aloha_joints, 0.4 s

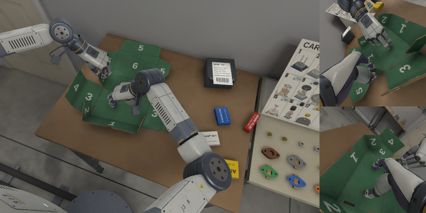R joints 56 29 -63 91 87 -71 -47, 512 -28 817, 2 1 -100, -11 99 0, 75, tips 16 1 124, 24 91 125, 7 92 125, -10 40 65, -22 39 59. L joints 78 37 -84 81 104 -61 -46, 591 108 860, 2 5 -100, -11 99 4, 0, tips 14 -39 124, 20 -51 125, 9 -51 124, -10 -41 60, -21 -41 54. Torso joints 632. Camera 189 -283 1513, 47 16 -87, 34 -94 1
[1.363, 0.640, -1.466, 1.415, 1.814, -1.063, -0.809, 0.00, 0.014, -0.039, 0.124, 0.020, -0.051, 0.125, 0.009, -0.051, 0.124, -0.010, -0.041, 0.060, -0.021, -0.041, 0.054, 0.984, 0.503, -1.093, 1.584, 1.510, -1.246, -0.812, 0.79, 0.016, 0.001, 0.124, 0.024, 0.091, 0.125, 0.007, 0.092, 0.125, -0.010, 0.040, 0.065, -0.022, 0.039, 0.059, 0.632]

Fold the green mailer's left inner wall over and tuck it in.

[1.426, 0.730, -1.590, 1.742, 1.406, -0.885, -0.555, 0.00, 0.018, -0.065, 0.111, 0.020, -0.038, 0.119, 0.005, -0.040, 0.118, -0.010, -0.041, 0.058, -0.021, -0.041, 0.053, 0.958, 0.504, -1.097, 1.557, 1.516, -1.233, -0.849, 0.76, 0.015, 0.003, 0.125, 0.024, 0.091, 0.125, 0.007, 0.092, 0.126, -0.010, 0.040, 0.065, -0.021, 0.039, 0.059, 0.632]
